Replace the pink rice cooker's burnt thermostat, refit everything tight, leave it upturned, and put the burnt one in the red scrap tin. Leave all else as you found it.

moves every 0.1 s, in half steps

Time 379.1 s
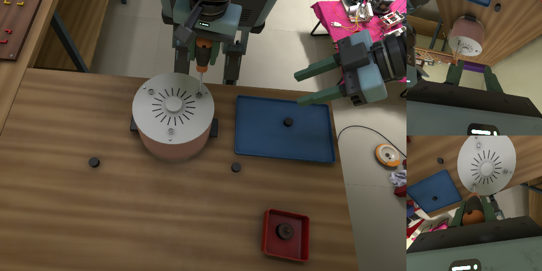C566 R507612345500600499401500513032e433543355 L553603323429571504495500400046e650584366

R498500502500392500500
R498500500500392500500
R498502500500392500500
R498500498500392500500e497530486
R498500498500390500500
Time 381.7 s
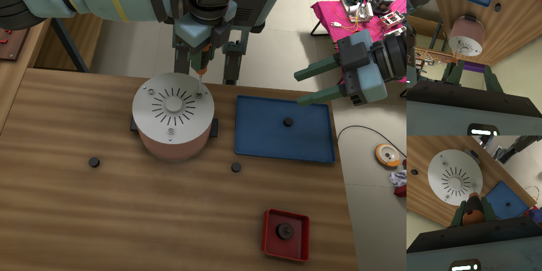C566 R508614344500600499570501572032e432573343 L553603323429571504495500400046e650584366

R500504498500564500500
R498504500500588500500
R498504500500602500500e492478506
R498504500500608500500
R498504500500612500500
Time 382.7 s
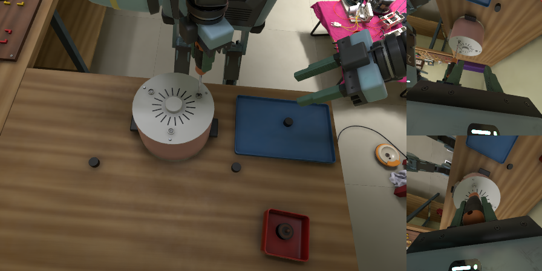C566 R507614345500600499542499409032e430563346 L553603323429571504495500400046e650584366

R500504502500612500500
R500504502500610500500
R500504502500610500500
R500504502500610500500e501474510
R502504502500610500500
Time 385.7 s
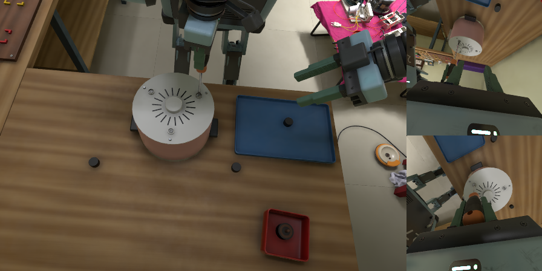C566 R507612345500600499486499401032e430558348 L553603323429571504495500400046e650584366

R500500498500390500500
R500500498500390500500
R500500498500390500500e504524492
R502498498500390500500
R502500500500392500500
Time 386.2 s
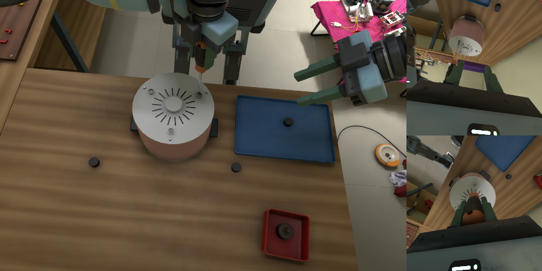C566 R507612344500600500579499438032e430565345 L553603323429571504495500400046e650584366

R502500500500392500500e506518494
R502500500498390500500
R502500500498390500500
R500500500500390502500
R502500500500394502500e506512496
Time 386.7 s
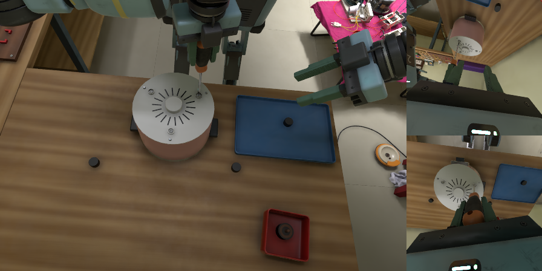C566 R507612344500600499593500537032e432572343 L553603323430571504495500400046e650584366

R502500500500408500500e500484504
R502502500500426500500
R500510500500458500500
R500520500500486500500
R500514500
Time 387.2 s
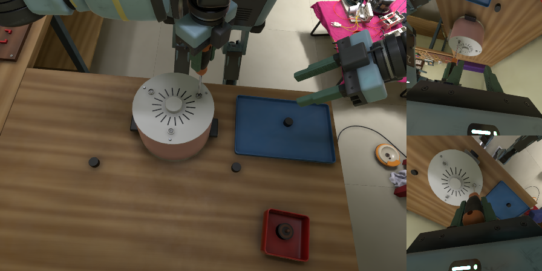C566 R508614344500600499568501574032e432572343 L553603323430571504495500400046e650584366

hold
hold
hold
R500508498500528500500e496492502
R498508498500558500500
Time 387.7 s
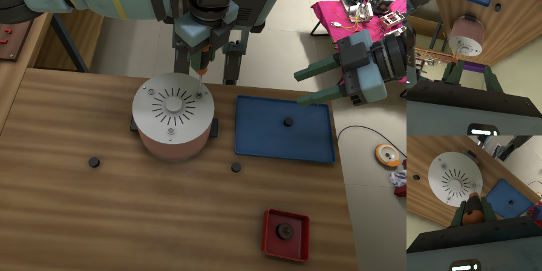C566 R508614344500600499577501563032e432571343 L553603323429571504495500400046e650584366

R498508500500582500500
R498508500500602500500
R498508500500610500500e492478506
R498508500500610500500
R498508500500610500500
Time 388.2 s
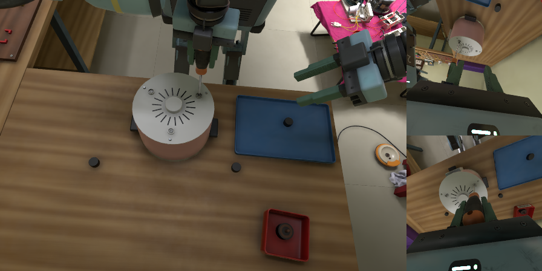C566 R507614344500600499596500474032e431566345 L553603323429571504495500400046e650584366

R498508500500612500500
R498508502500612500500e492476508
R498508502500610500500e496476508
R498508502500612500500e496478506
R500508502500610500500e500478508
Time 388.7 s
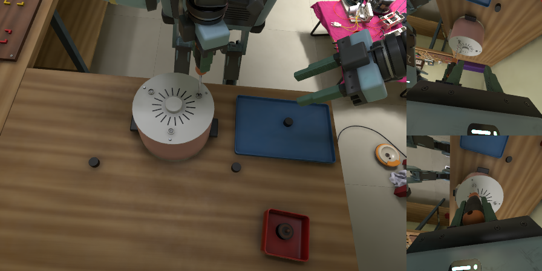C566 R507614345500600499526499403032e430560347 L553603323429571504495500400046e650584366

R500508502500602500500e500478508
R500508502500592500500e498480508
R500508502500576500500e500480508
R500508502500566500500
R500508502500562500500
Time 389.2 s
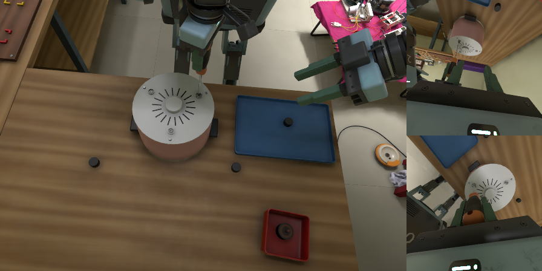C566 R507614345500600499453499412032e431553349 L553603323429571504495500400046e650584366

R500508500500560500500
R502508500500560500500
R502508500500560500500
R500508500500560500500e504482508
R500508500500562500500e503478510
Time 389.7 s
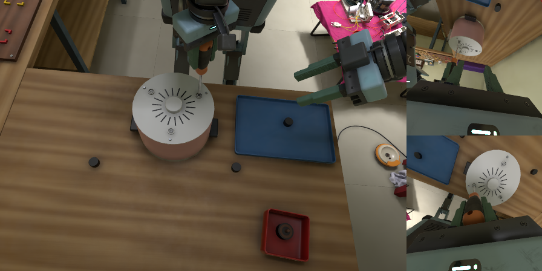C566 R507614345500600499414499448032e431549351 L553603323429571504495500400046e650584366

R500508500500562500500
R502508500500560500500
R500508500500546500500
R500508500500532500500
R500508500500526500500
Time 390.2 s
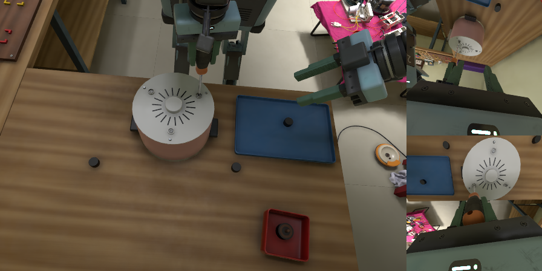C566 R507614345500600499401500485032e432545353 L553603323429571504495500400046e650584366

R500508500500524500500
R500508500502524498500
R500508500502524498500
R500508500500524500500
R500500500500494500500
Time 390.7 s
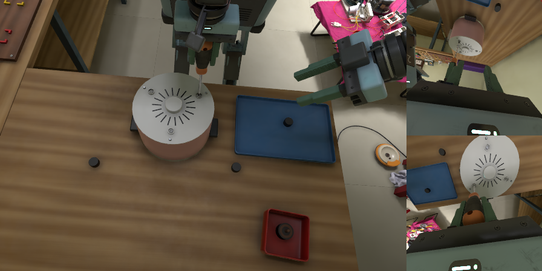C566 R507614345500600499400500501032e433544354 L553603323429571504495500400046e650584366

hold
hold
hold
hold
R500486500
R500472500
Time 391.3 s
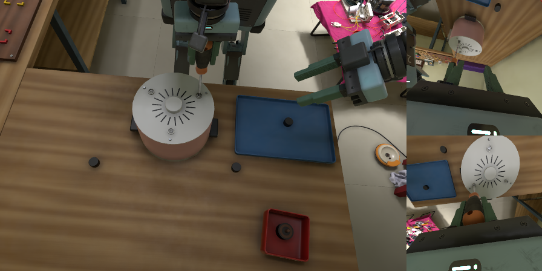C566 R507613345500600499400500495032e432544353 L553603323429571504495500400046e650584366

R500470498498496498500
R502478492496488496500
R503488480489470489500
R504498470481452481500
R506504464474440476500e446534503
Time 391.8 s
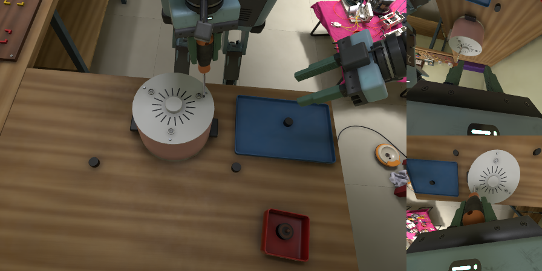C566 R508608341509599492404507473032e427546355 L553603323429571504495500400046e650584366

R508502461472434472500e442542506
R508500463472430472500
R508502463472430472500 L498500500
R508500463472430472500 L484502501
R506500466472430472500 L464504502
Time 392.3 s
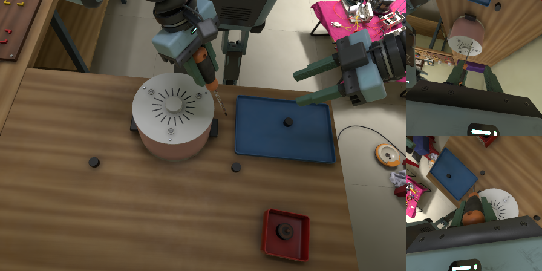C566 R510609331544588484445513418032e411562356 L551603323430571504495500400046e650584365

R506500468472434472500e460566508 L434506504
R504500472474438474500 L410506503
R503498478479454481500 L398508504
R501498488487472489500 L400510504e438488442
R502498496494486494500 L422514505
